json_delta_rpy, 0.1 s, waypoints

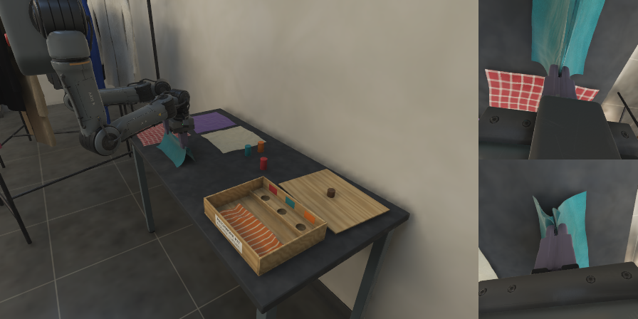R 392 -86 844, 0 0 -100, -100 -1 0, 3. L 390 96 845, 1 0 -100, -100 -2 -1, 3. Base. Camera -23 -1171 1402, 48 73 -48, 84 -54 1

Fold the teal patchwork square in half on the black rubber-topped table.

{"right": {"position": {"x": -18.0, "y": -0.3, "z": 25.0}, "rotation": {"roll": 0.1, "pitch": 0.0, "yaw": 0.1}, "grip": 0.05}, "left": {"position": {"x": -22.2, "y": 2.4, "z": 25.0}, "rotation": {"roll": 0.3, "pitch": 0.2, "yaw": 0.0}, "grip": 0.06}, "base": {"forward": -0.1, "left": 0.1, "turn_left": 0.0}}
